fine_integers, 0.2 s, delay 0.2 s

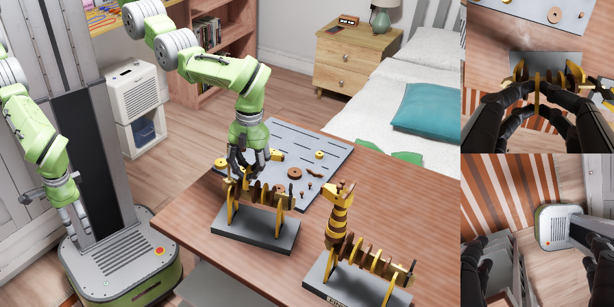R 388 -194 93, -23 0 -97, -97 1 23, 126, tips 18 -74 147, 18 74 147, -18 74 147, -18 -74 147. L 665 186 205, 0 -1 -100, 88 47 -1, 0, tips 18 7 146, 18 -8 146, -18 -8 146, -18 7 146. Base. Camera 1234 -314 855, -62 48 -62, 63 77 -3
38755,-19440,9255,20943,-21075,-2433,12610,1842,-7392,14664,1842,7369,14672,-1842,7369,14672,-1842,-7370,14662,66487,18575,20450,16130,26907,-177,0,1831,698,14589,1842,-797,14630,-1842,-781,14596,-1842,721,14601,0,0,0

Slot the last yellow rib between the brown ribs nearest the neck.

38725,-19430,9268,20937,-21069,-2436,12610,1842,-7381,14669,1842,7362,14675,-1842,7362,14675,-1842,-7321,14719,66473,18592,19685,16120,26900,-163,0,1830,-1625,13173,1842,2518,12419,-1842,2484,12423,-1842,-2534,12430,17,4,2
